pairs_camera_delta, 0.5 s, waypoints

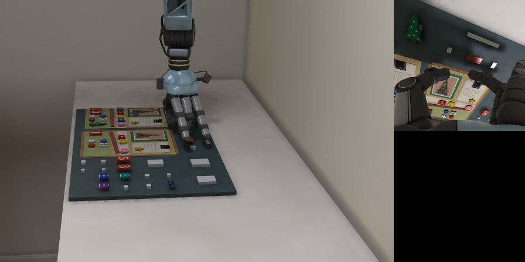R -54 -11 1897, -2 95 33, 42 30 -86, 38, tips 0 -32 158, 30 123 158, 0 29 160, -30 125 157. Camera 1542, 3 -94 -34

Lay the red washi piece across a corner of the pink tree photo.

position x=+34 y=+14 z=-15 rotation rx=+0.0 ry=+14.7 rz=+5.7 grip=+1 thumb thumb_x=+0 thumb_y=+0 thumb_z=+0 index index_x=+0 index_y=+2 index_z=-1 middle middle_x=+0 middle_y=+0 middle_z=+0 ring ring_x=+0 ring_y=+0 ring_z=+0
